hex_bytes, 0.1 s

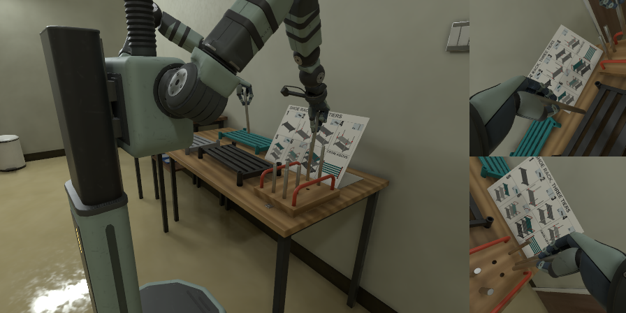R 271 197 853, 0 100 0, 64 0 77, 4, tips 13 30 104, 19 45 105, 5 49 105, -9 36 47. L 49 147 1125, 13 99 -3, -96 12 -24, 5, tips 13 -29 104, 21 -48 105, 6 -46 105, -8 -35 47. Base. Camera 1147, 0 33 94, 100 -1 0

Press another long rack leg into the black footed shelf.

8118177C8800800800FFF8008008008008008008008008008008008007F87F48007FB7FE7F7FFF800800800800800800800800800800800800800800800
